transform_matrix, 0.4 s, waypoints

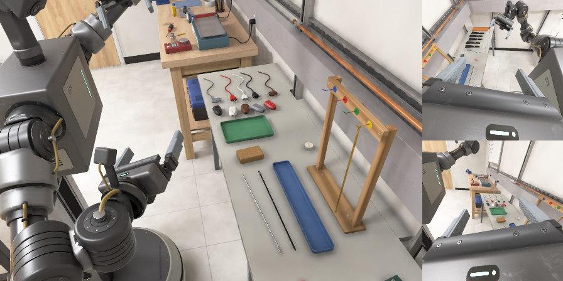R 352 -361 1285, 30 95 -7, 89 -25 38, 110. L 325 -14 1433, 17 -85 -50, -96 -3 -28, 110. Camera 426 -821 1656, 7 77 -64, 98 -16 -8
right matrix: -0.341 0.892 0.296 0.352 0.173 -0.250 0.953 -0.361 0.924 0.376 -0.069 1.285; gripper: 0.110
left matrix: -0.229 -0.958 0.171 0.325 -0.526 -0.027 -0.850 -0.014 0.819 -0.285 -0.498 1.433; gripper: 0.110

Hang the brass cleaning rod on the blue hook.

right matrix: -0.340 0.893 0.295 0.352 0.173 -0.249 0.953 -0.361 0.924 0.375 -0.070 1.182
left matrix: -0.229 -0.958 0.171 0.325 -0.525 -0.026 -0.851 -0.014 0.820 -0.285 -0.497 1.330
